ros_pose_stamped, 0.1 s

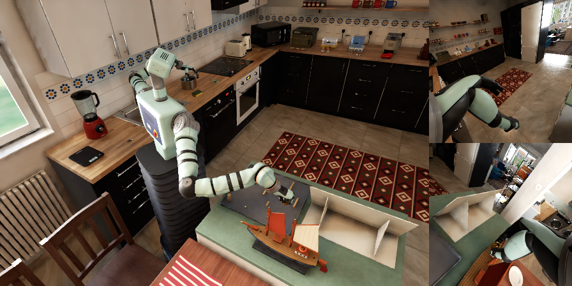R 184 -703 306, 18 11 -98, 49 -87 -1, 2, tips 13 29 104, 13 51 105, 5 37 53. L 401 402 479, 0 -57 -82, -100 0 0, 62, tips 13 -2 105, 20 -77 106, 5 -77 106. Base. Camera -430 -1172 1164, 42 69 -58, 82 -56 -7
right_pose: {position: {x: 0.1836, y: -0.7031, z: 0.3061}, orientation: {x: -0.962, y: -0.251, z: -0.102, w: 0.032}}
right_gripper: {position: 0.0023}
right_thumb: {thumb_x: 0.0127, thumb_y: 0.0291, thumb_z: 0.1041}
right_index: {index_x: 0.0132, index_y: 0.0510, index_z: 0.1051}
right_middle: {middle_x: 0.0053, middle_y: 0.0368, middle_z: 0.0534}
left_pose: {position: {x: 0.4006, y: 0.4015, z: 0.4793}, orientation: {x: 0.673, y: -0.676, z: 0.213, w: 0.210}}
left_gripper: {position: 0.0622}
left_thumb: {thumb_x: 0.0129, thumb_y: -0.0020, thumb_z: 0.1046}
left_index: {index_x: 0.0196, index_y: -0.0769, index_z: 0.1057}
left_middle: {middle_x: 0.0051, middle_y: -0.0768, middle_z: 0.1055}
base: {forward: 0.0000, left: 0.0000, turn_left: 0.000}

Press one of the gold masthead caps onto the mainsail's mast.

right_pose: {position: {x: 0.1700, y: -0.7425, z: 0.3275}, orientation: {x: -0.970, y: -0.220, z: -0.102, w: 0.025}}
right_gripper: {position: 0.0002}
right_thumb: {thumb_x: 0.0144, thumb_y: 0.0410, thumb_z: 0.1001}
right_index: {index_x: 0.0150, index_y: 0.0393, index_z: 0.1012}
right_middle: {middle_x: 0.0053, middle_y: 0.0368, middle_z: 0.0532}
left_pose: {position: {x: 0.4008, y: 0.4014, z: 0.4792}, orientation: {x: 0.673, y: -0.676, z: 0.213, w: 0.210}}
left_gripper: {position: 0.0625}
left_thumb: {thumb_x: 0.0130, thumb_y: -0.0015, thumb_z: 0.1050}
left_index: {index_x: 0.0195, index_y: -0.0770, index_z: 0.1057}
left_middle: {middle_x: 0.0050, middle_y: -0.0769, middle_z: 0.1055}
